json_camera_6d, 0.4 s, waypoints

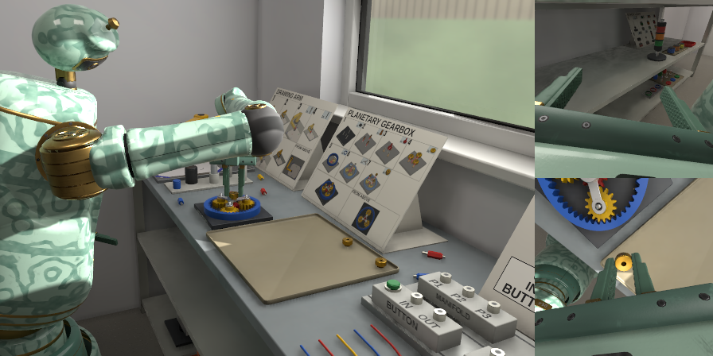R -83 32 1243, -2 95 30, 100 3 -5, 23. L -487 224 1480, 95 17 -28, -33 51 -80, 110. Base. Camera 1276, 1 -95 -30
{"right": {"position": [-0.083, 0.032, 1.243], "rotation": [0.060, -0.297, 0.953, 0.998, 0.033, -0.053], "gripper": 0.023}, "left": {"position": [-0.487, 0.224, 1.480], "rotation": [-0.003, -0.844, -0.536, -0.326, 0.507, -0.798], "gripper": 0.110}, "base": [0.000, 0.000, 0.000]}

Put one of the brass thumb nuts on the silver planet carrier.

{"right": {"position": [-0.085, 0.029, 1.255], "rotation": [-0.309, -0.288, 0.906, 0.951, -0.079, 0.299], "gripper": 0.000}, "left": {"position": [-0.487, 0.224, 1.480], "rotation": [-0.003, -0.844, -0.536, -0.326, 0.507, -0.798], "gripper": 0.110}, "base": [0.000, 0.000, 0.000]}
